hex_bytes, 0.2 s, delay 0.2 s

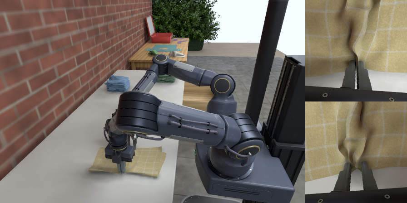R -120 642 765, -2 99 -12, -99 0 15, 18. L -149 643 620, -1 100 0, 97 1 -24, 3. Base. Camera 1457, -1 46 89, 100 3 0

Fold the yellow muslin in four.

7FD7F680C7ED7FC7FDE21800800800800800800F34800800800
